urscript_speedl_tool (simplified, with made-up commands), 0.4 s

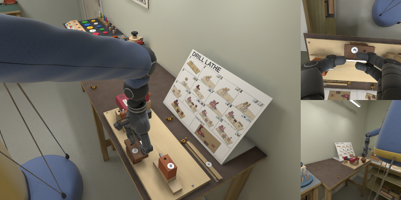R -40 631 515, 1 100 0, -49 0 87, 24, tips 0 -24 158, 15 23 160, -15 23 160. Base. Camera 749, 0 63 78, 100 0 0

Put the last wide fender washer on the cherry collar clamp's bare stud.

speedl(in_tool([-0.190, -0.120, -0.017, 0.00, 0.00, 0.00]), a=5)
rq_move(214)
set_thumb([0.000, 0.000, 0.000])
set_index([0.000, 0.000, 0.000])
set_middle([0.000, 0.000, 0.000])
set_base([0.000, 0.000, 0.000])
